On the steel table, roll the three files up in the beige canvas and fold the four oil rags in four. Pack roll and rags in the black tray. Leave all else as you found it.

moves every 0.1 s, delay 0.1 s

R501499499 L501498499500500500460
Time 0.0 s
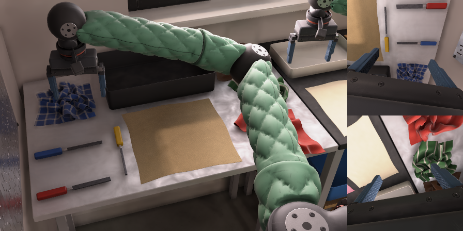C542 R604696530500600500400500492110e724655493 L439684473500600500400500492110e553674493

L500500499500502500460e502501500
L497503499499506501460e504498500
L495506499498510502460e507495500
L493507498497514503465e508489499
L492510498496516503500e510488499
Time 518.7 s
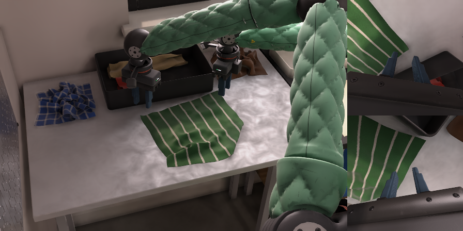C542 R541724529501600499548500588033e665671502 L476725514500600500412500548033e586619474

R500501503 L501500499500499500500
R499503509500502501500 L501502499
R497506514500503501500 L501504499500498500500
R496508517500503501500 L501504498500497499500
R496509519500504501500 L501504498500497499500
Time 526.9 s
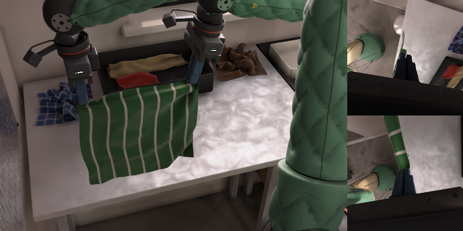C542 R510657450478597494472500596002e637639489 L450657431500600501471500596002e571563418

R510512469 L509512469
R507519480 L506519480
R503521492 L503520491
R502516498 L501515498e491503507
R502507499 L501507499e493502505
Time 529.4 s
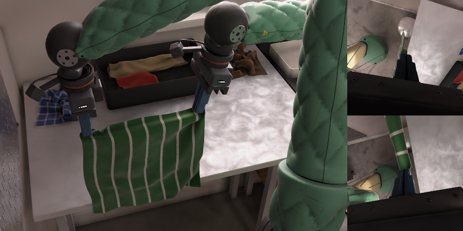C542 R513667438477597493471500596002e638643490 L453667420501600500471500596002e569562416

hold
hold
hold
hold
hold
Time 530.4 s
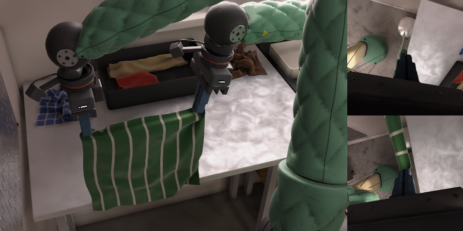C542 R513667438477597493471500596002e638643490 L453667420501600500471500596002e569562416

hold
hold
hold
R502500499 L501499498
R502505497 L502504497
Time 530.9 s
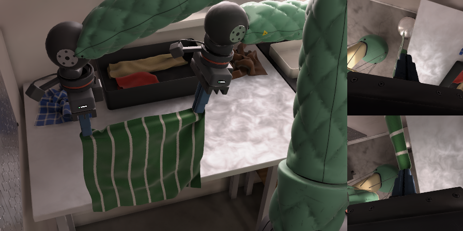C542 R513667438477597493471500596002e638643490 L453667420501600500471500596002e569562416

R503511495 L502511495
R503518494 L502518494
R503523495 L502523495e485503508
R502526497 L502526497e483503509
R501527499 L501526499e482505511
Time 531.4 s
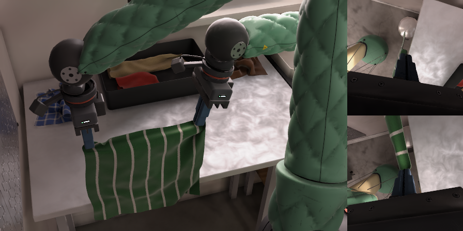C542 R514678436477597493471500596002e638648492 L453678418501600500471500596002e564562418

R501526502 L501526501e482506514
R501526505 L500526504e481507515
R499522510500500499500 L498522510e481508516
R496520515 L496519515e482510517
R495516519501500498500 L494516519e483511519
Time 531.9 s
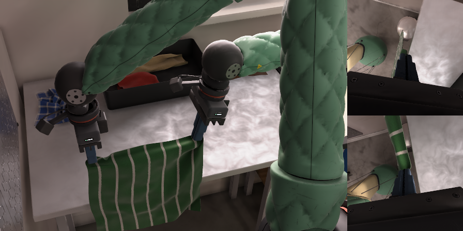C542 R513692441478597493472500596002e639656494 L452692423501600500471500596002e557565423

R495514521 L494514522e484512520
R494512522501500499500 L494512523e485512520
R494512523501500499500 L495512522e486513520
R495513523501500498500 L494512522e486514520
R495513522501500498500 L493512523e485515520
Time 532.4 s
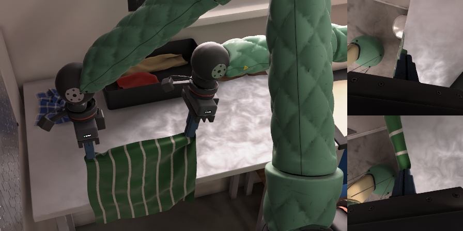C542 R509700454481598494472500596002e638660495 L449700435501600500471500596002e551570431

R494512522 L493512522e485515520
R494511523501500499500 L494511523e486515521
R494510524501500498500 L494510523e487516521
R494509524 L493509524e488516520
R494508524501500498500 L493509523e488517520
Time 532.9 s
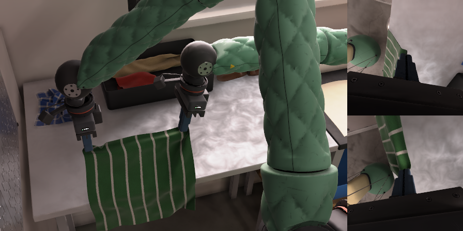C542 R505707466484599495472500596002e637664495 L444707448501600500471500596002e546576439

R494508525 L493507524e489517520
R494507525501500498500 L493506525e489517520
R494506525 L493506525e489518520
R493505525501500499500 L493505526e490518520
R493505525501500498500 L493505525e490519519
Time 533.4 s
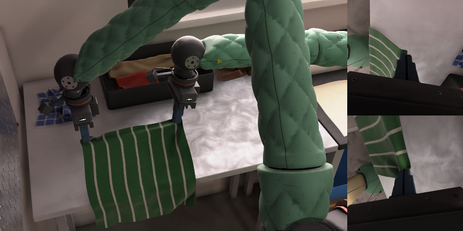C542 R501711481487599496472500596002e634666494 L440711463501600500471500596002e543582446

R494504525 L493503525e490519519
R494503526501499499500 L493503526e490519519
R494502526501500499500 L493502526e490519518
R493502525501500498500 L493502525e490520518
R493501525 L492501525e490520518
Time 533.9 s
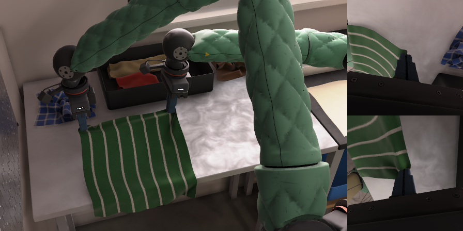C542 R497714495490599496472501596002e628667493 L436714477501600500471500596002e540588452

R493500525501500499500 L492500525e490520518
R494500523501500499500 L493500523e490519516
R495500519 L495499519e491518514
R497500515 L497499514e491516512
R499499510501500500500 L498498510
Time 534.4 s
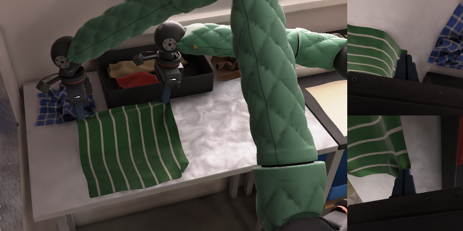C542 R493715507492600497472501596002e623668490 L432715489501600500471500596002e538594457

R500498504
hold
L501498499
hold
hold
R503498494500498499500 L502497494500502500500
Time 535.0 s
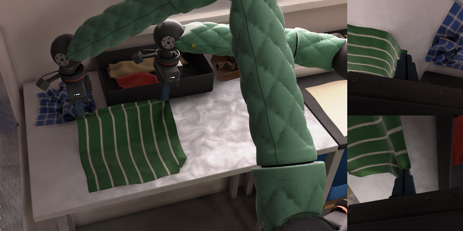C542 R493715508492600498472500596002e623668490 L432715490501600500471500596002e538594458

R505497488501496499500 L504496488500504501500
R507495482501494499500 L505494482500505501500
R508495478501493499500 L507493479500506500500
R508496477501493499500 L508495478500508500500
R508498477501492498500 L508497477500509501500
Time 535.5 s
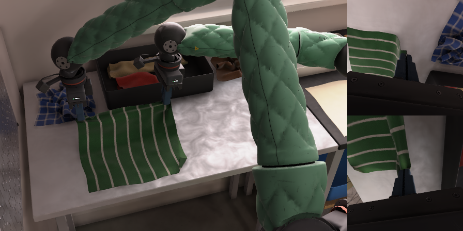C542 R495714500493600498463499593002e625666491 L434713482501600500479500598002e539589452

R508501478501491498500 L507499477501509501500e492492490
R507504478502491499500 L507500477502509500500e487490486
R506507479502491500500 L507503478503510500500
R506510480503491500500 L507506479504510500500
R507513482503491500500 L506507481504509500500
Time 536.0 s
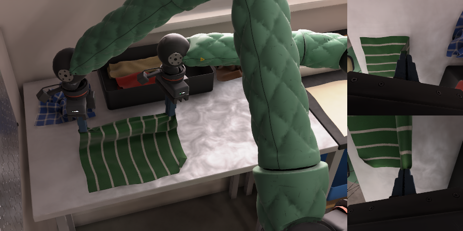C542 R498717489495600501448497586002e628666492 L438715471500600504497496600002e534580441

R506513482503490500500 L505506484504508500500
R506513483503490500500 L505507485504509500500
R506514483503491500500 L505508483505510500500
R506514483502490500500 L505510481506510500500
R506514482502489501500 L506510481506510500500
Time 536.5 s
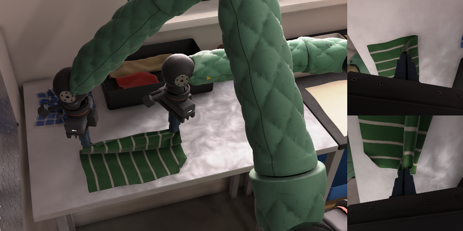C542 R501725480494600506434492575002e629669493 L440720462502599512514488598002e523573427

R506514483502489501500 L506511482506510499500
R506514484502489502500 L506512482507511498500
R505513484502490503500 L505512482507511498500e459502471
R506512482503490504500 L505512482507511498500e465505478
R507508482505492506500 L506511482508509498500e469507483
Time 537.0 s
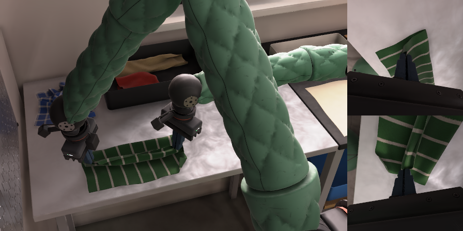C542 R503733471489599508421486560002e633673495 L442727453509597523532475591002e505570409

R508504482506493509500 L506509482508507497500e469508483
R509501481507494511500 L506508482508505496500e469509483
R509500480507495513500 L506509481509505496500e471511485
R508499482507495512500 L505508484508504497500e476511491
R507500484506496510500 L505507486506504497500e480511497
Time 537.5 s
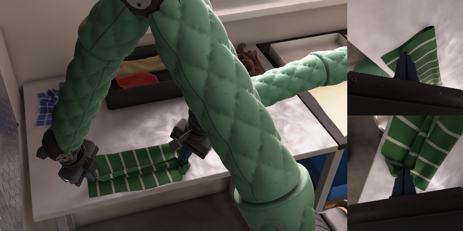C542 R507735462469593518420464548002e641673498 L445733443518591536540459582002e492572397

R505499489504497507500 L504504489505503498500e485509503
R504500492503498505500 L503502492504502499500e489508505
R503499495502499503500 Le492507506
hold
L501498499
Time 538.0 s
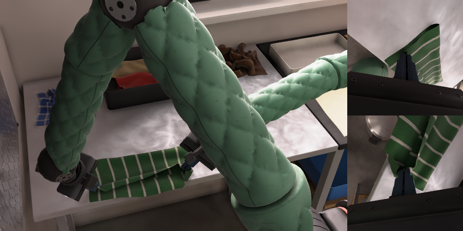C542 R508735457459588523422453542002e644674499 L446736439522588541542453578002e489574396

hold
hold
R500495502499501498500 L500493502498499501500e508503521
R498490506497502496500 L499488505496498502500e523501538
R497484510496503494500 L499483509493497503500e537501553
R497480512495504492500 L499480511492496504500e543502554
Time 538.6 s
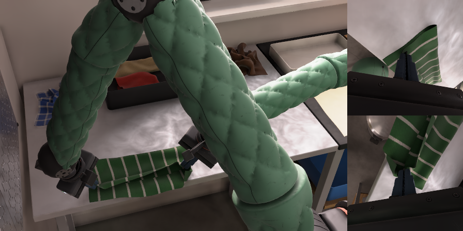C542 R508733459463591521421458545002e643672498 L446733441520590538541457580002e499572407

R496478513495507492500 L498478513491494504500e543504551
R495479513495509493500 L497479513492492503500e539507544
R495479514496510494500 L496480514493491503500
R495480515496511494500 L495480515493490502500
R496480517496511495500 L496480516493488502500
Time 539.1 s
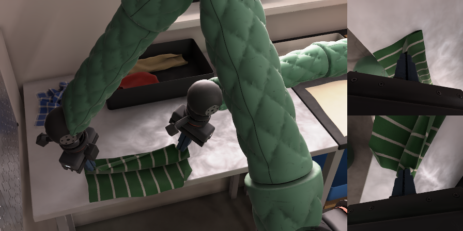C542 R505723467478596516424473559002e636665495 L444723449510596526532472591002e523573428

R496480518495511495500 L497481517493488502500
R496481518495512495500 L496481518492488502500
R496482517494512496500 L495482518492489502500
R495484518494512497500 L495483518493489501500
R495485519494512498500 L495484518493488501500
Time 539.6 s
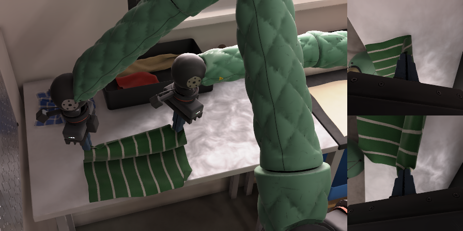C542 R502713477489599509437486576002e632662493 L441713459503599514512486598002e542582446

R495486519494511499500 L495486518493488501500
R495486520493511499500 L495486520493488501500
R495487521494511499500 L495487521494489500500
R495490522496511499500 L494489522496490500500e502525524
R494493523497509500500 L493493523498491500500e497522520
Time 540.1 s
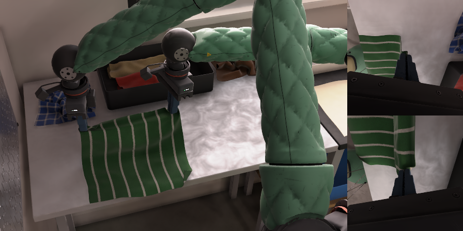C542 R499707488493600499454498589002e628662492 L438707470501600502491498600002e551594459

R494495523498508500500 L493495523499491500500e495522518
R495496521499507500500 L494497520499492501500e494520516
R496497518500506501500 L496497518500494501500e494518514
R498497513501505501500 L497497514500496500500e493515512
R499498509500503500500 L498497509500497500500
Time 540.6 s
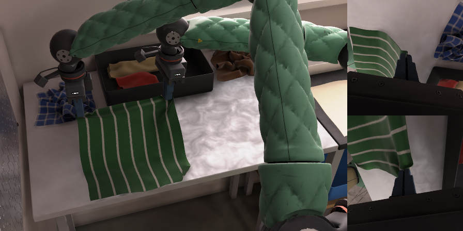C542 R495706500492600497466500594002e625662491 L435706482500600500477500597002e550600464

R500498504500502500500
hold
L501498499
hold
hold
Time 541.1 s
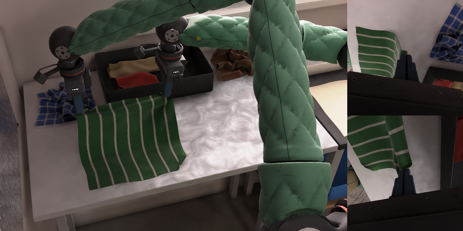C542 R495706502492600497468500595002e625662490 L434705484500600500475500597002e550600465

hold
hold
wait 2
R503497494500498500500 L502497494500501501500
R505496489501496500500 L504496489500503501500
R506496484501494499500 L506496484501505500500
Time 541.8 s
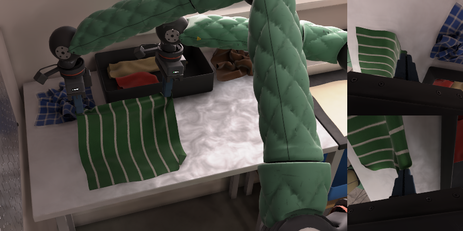C542 R495706501492600497467500594002e626662491 L434705482500600500477500597002e551599464

R507496480501493499500 L507496480501507500500
R507499478502491499500 L506499478501508501500
R507501478503488499500 L506502479502509501500
R507505480504486499500 L506505480503510501500
R506507482505486499500 L506507481504511500500e485488487
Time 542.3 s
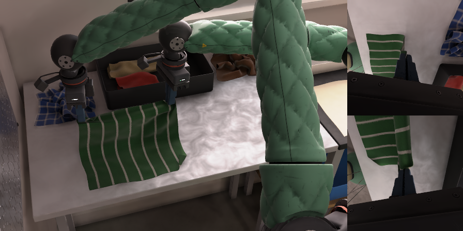C542 R498706490493600500451497587002e628661491 L437706472500600503491497600002e550592458

R506508482505486499500 L506508482505512500500
R505508481504486499500 L506508482506511500500
R505510481503487500500 L506509482506511500500
R505511483502488500500 L505510483505511500500
R505512484501489500500 L505512485506511499500
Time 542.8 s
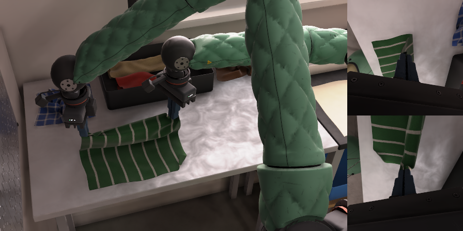C542 R500712481493600506431491572002e629662492 L440712463502599512512488599002e541582446

R503513485501490500500 L506513485506510499500
R503513484501491501500 L505512484506510499500
R503513484500491501500 L505513485506510499500
R503514485501491501500 L504513486507510498500
R501515486501491502500 L504514486507509498500
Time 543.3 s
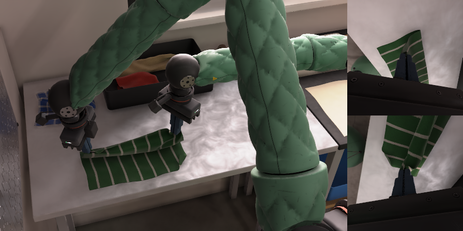C542 R501719473491599506419489558002e630667493 L442720456507597522529477593002e526575432

R500513487501493502500 L504513489506508498500
R501512490501494501500 L505511491505507498500e466502482
R501508493501495501500 L504507494504505499500e473503487
R501505495500497501500 L502505495503503499500e479505494
L502501497502502500500e487506501
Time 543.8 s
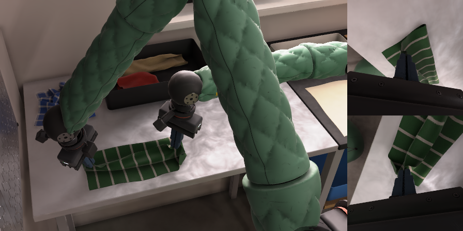C542 R501726468488599507413486548002e631670494 L443726451514594530540467586002e512573421

Le492506505
L501498499
hold
hold
hold
hold
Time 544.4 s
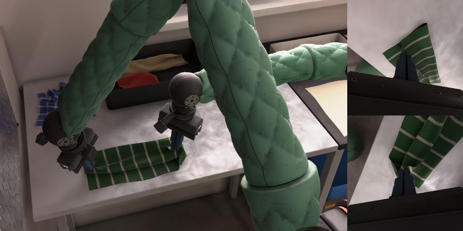C542 R501727468488599507413486548002e630670494 L443727451514594531540466585002e511573420

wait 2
R501494503500503500500 L500493504498497500500
R500490509500506500500 L498489509496494501500
R500485515500510500500 L497484514494492502500
R500482518499512499500 L496481517494490502500
R499480519499513499500 L496479519493488502500
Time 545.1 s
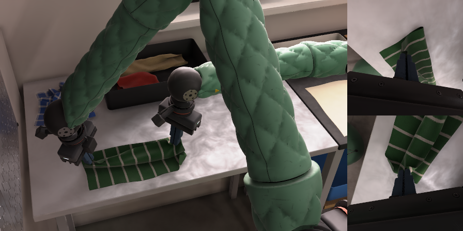C542 R501723473489599507419487557002e630667493 L442722455510596526533472590002e524575431

R498480520499513499500 L495480519492488502500
R498482521500511499500 L495483520493490502500
R496485523500508499500 L494486522494492502500
R495488525500505499500 L493489524494493501500
R495491525 L493492524495495501500
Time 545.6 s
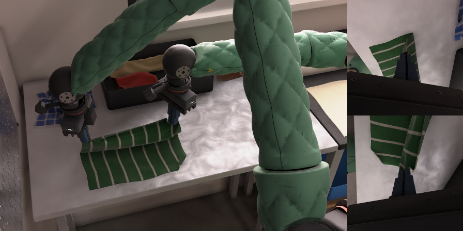C542 R499714485493599507431490572002e628663492 L439714467503599515516485598002e540584448

R496493523 L494493522495496501500
R497494518500500500500 L496493518496497501500
R498494513 L497494513497498501500e499517515
R499496508500500500500 L498495508e496512511
R500498499 L500498499500499500500e494509508
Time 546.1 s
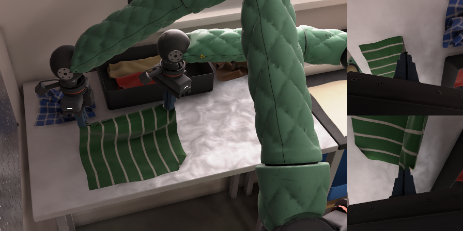C542 R496712496493600507431491572002e627663491 L436712478501600507510493599002e543591456

R503501491 L503501492501499500500e493505503
R505504485 L505504485502500500500e491501498
R506506482500499500500 L506505481503502500500
R506508481500497501500 L506506481504504500500
R506509481501495501500 L506509481505505499500
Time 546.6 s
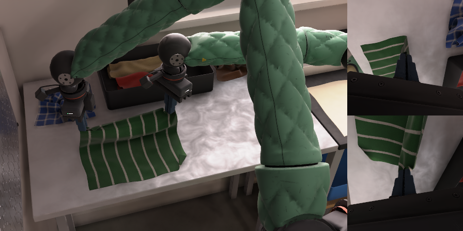C542 R498714490493600507430490571002e628664492 L437714472502599511511489599002e540587451

R506510482502494501500 L506510483505506499500
R505510483502493502500 L506510483505508499500
R505511483502492503500 L505510483506509499500
R505512483502491503500 L505511483507509499500
R505512483502491502500 L505512484507509498500
